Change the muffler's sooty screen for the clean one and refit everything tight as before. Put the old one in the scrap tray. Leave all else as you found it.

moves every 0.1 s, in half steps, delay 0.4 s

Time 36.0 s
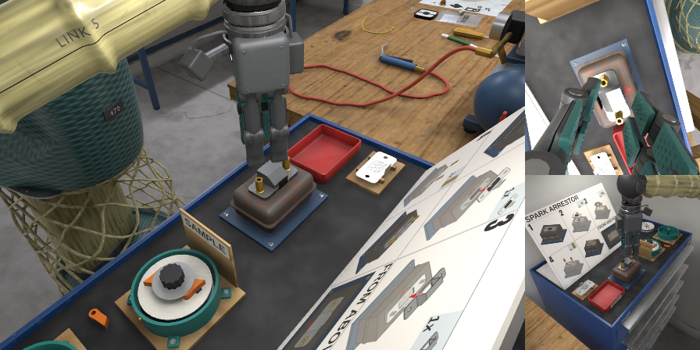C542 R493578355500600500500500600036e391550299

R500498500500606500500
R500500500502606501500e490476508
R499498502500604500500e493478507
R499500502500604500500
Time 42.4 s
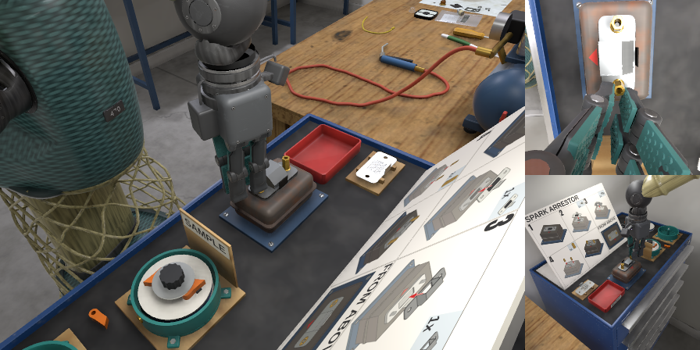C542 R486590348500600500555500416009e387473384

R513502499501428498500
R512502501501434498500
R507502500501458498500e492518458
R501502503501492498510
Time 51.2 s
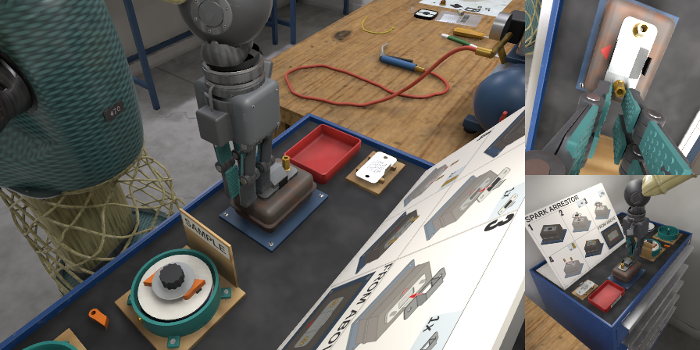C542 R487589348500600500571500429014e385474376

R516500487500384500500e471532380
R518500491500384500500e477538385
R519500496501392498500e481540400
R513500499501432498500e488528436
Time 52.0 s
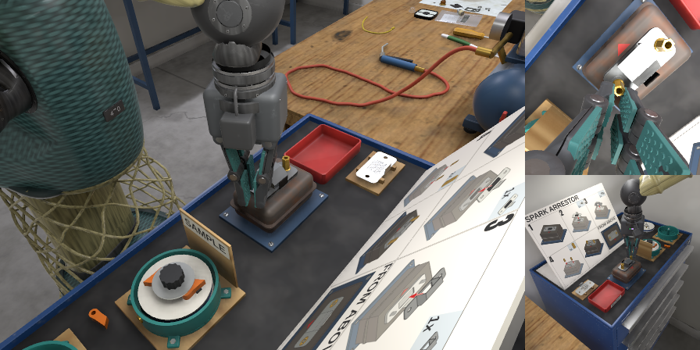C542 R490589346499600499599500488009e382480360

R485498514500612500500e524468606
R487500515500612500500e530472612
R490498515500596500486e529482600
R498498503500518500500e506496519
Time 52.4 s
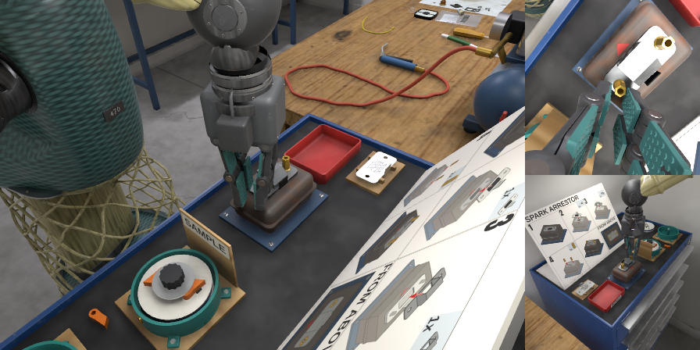C542 R488589347500600500589500455014e383476370

R507500490500434500500
R510500485500392500500e468522391
R516500487500384500500e469532382
R518500491500384500500e476540386
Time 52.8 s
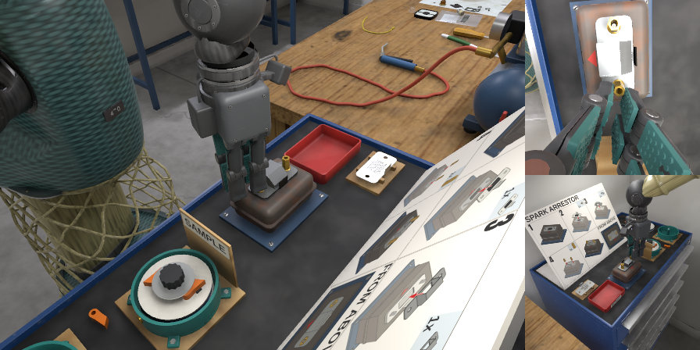C542 R486589349500600499538499407009e388472387

R518500495500394500500e481540400
R512500501501434498500
R504500501501474498500
hold
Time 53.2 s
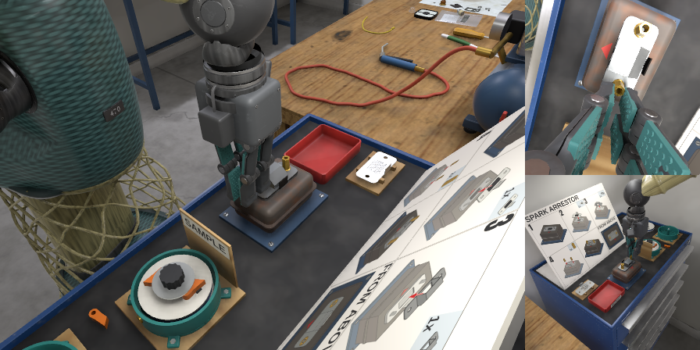C542 R488589347500600500586500450009e383476370

hold
R491500503500546500510
R483500508500594500505e511466580
R482498512500610500500e515464598
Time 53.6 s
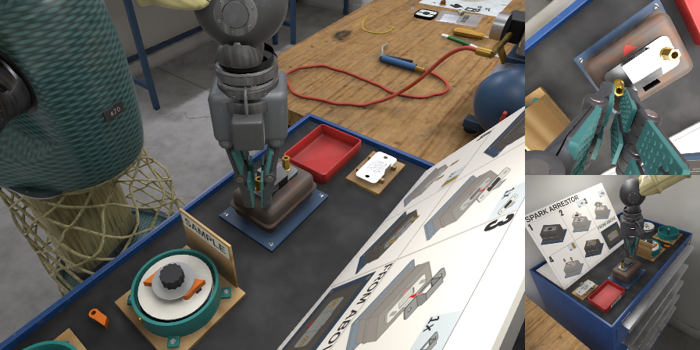C542 R491589346500600500600500498009e381482356

R484498513500612500500e522466605
R487500513500612500500e530472612
R491498513500596500486e529482600
R498498506500518500500e505498518
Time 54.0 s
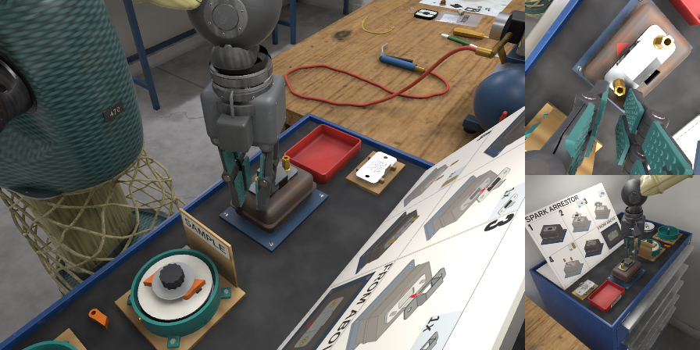C542 R489589347500600500593500464019e382478365

R506500492500434500500
R510500485500392500500e470522392
R516500487500384500500e471532383
R518500491500384500500e476538386
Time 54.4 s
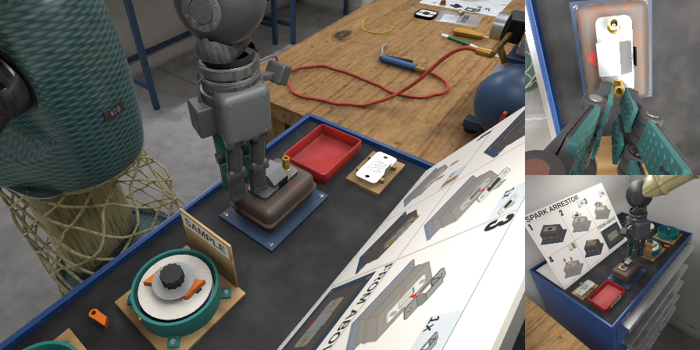C542 R486589349500600499538499407009e387473386

R519500496501392498500e481540400
R513500499501432498500e488528436
R503500502501482498510e493510478
R491500503501542498505
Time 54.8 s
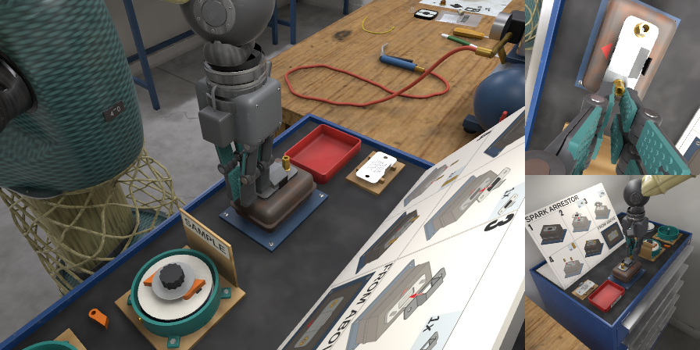C542 R489589347499600499591500459009e383478364

R482500505501588498500e507466575
R480500511500608500500e516462596
R483500515500614500500e523466608
R486498517501614503500e531472614
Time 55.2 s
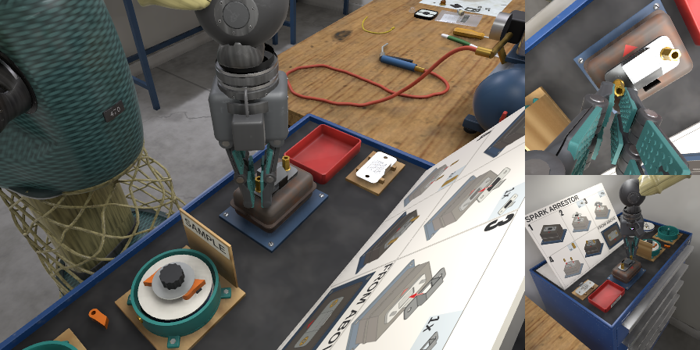C542 R490589346500600500600500492009e382480360

R491496516501596503487e532482602
R499500504500518500500e507496522
R506500492500434500500
R510500485500394500500e470524392
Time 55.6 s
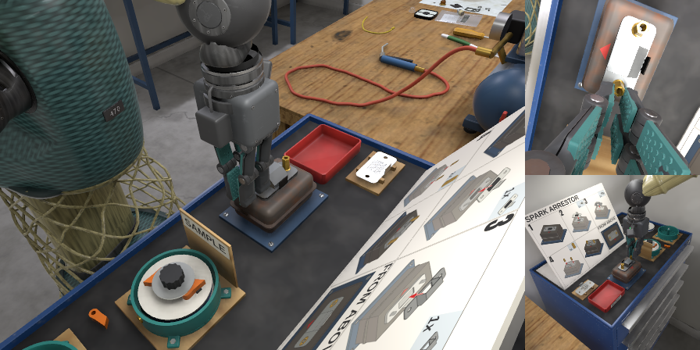C542 R487590348501600500571499429013e384474376

R515502486500384500500e471534380
R518502491500382500500e477540385
R518502495500392500500e484540399
R513502499501432498500e490528437
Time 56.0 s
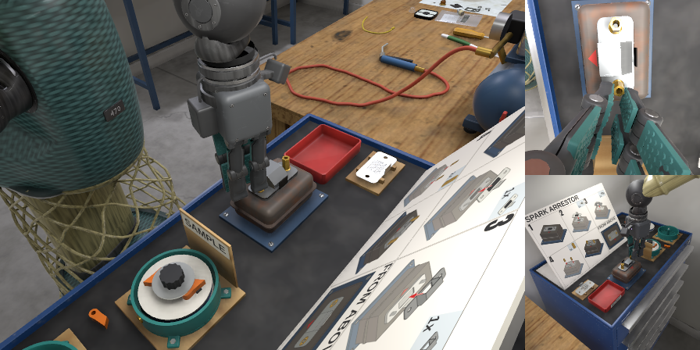C542 R486589348500600500557500418010e386473382

R502502501499482497510e494508481
R491500503498542499505
R484500506500588500500e510466577
R483498510500608500500e516464596
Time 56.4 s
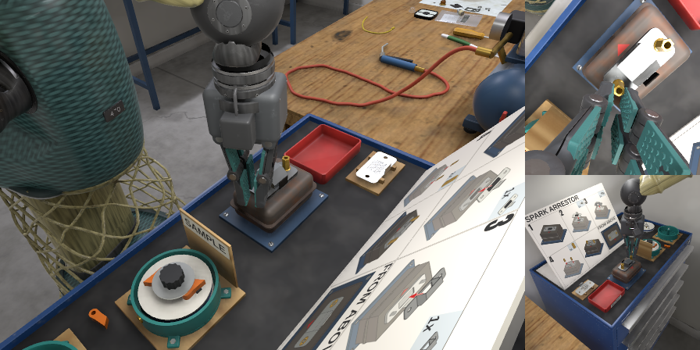C542 R490589346499600500599501487010e382481359

R484498513500612500500e522466605
R487498515500612500500e530472612
R493498514500596500485e529482600
R499500504500518500500e506498519
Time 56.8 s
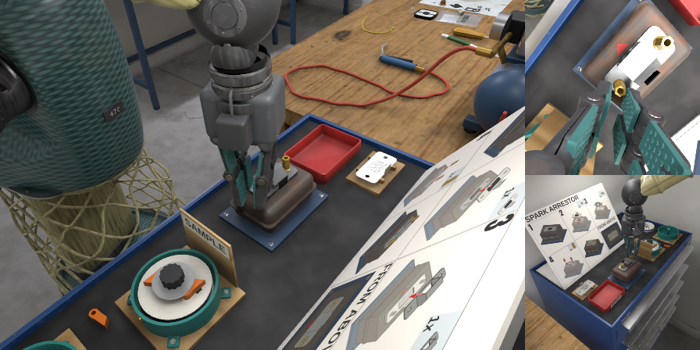C542 R489589346500600500593500464015e382478364

R507500490500432500500
R510500485500392500500e468522391
R516500487500384500500e471532380
R518500491500384500500e477540385
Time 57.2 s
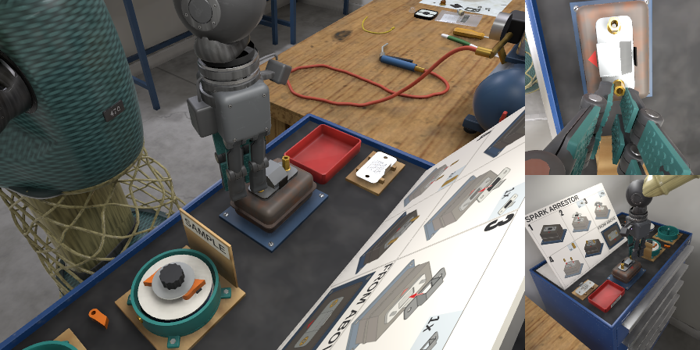C542 R486589349500600500539500408010e388472387

R518500495501392498500e481542400
R513500499501432498500e488528436
R504500501501474498500
hold
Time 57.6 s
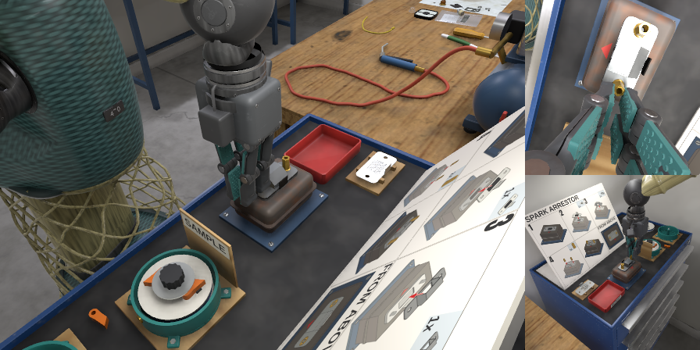C542 R489589347499600499591500459009e382479363

hold
R491500503500546500510
R484502506500594500505e509464582
R480500511500612500500e517462599
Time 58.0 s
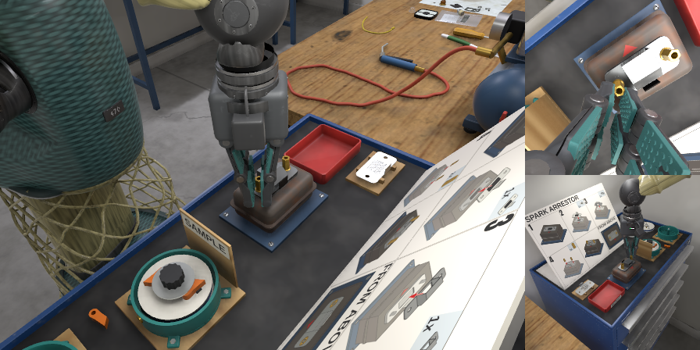C542 R491589346500600500600500498009e381482356

R484500513500612500500e523466608
R486500517501612503500e532472616
R489496516501598503485e532482602
R498498503500518500500e506496519
